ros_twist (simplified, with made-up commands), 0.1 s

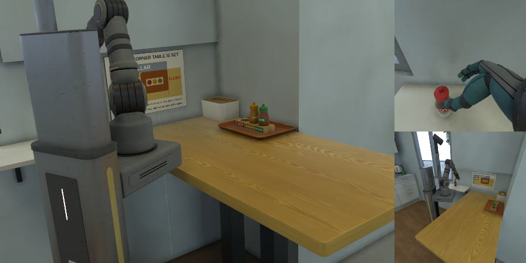R 151 489 135, -47 47 -75, 71 71 0, 58, tips 13 4 105, 18 75 106, 4 74 106. Base. Camera -800 -792 414, 81 52 -26, 53 -85 -6

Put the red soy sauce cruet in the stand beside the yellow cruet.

twist: {linear: {x: -0.056, y: 0.040, z: -0.062}, angular: {x: 0.00, y: 0.00, z: 0.00}}
gripper: {position: 0.058}
thumb: {thumb_x: 0.000, thumb_y: 0.000, thumb_z: 0.000}
index: {index_x: 0.000, index_y: 0.000, index_z: 0.000}
middle: {middle_x: 0.000, middle_y: 0.000, middle_z: 0.000}
cmd_vel: {linear: {x: 0.000, y: 0.000}, angular: {z: 0.00}}
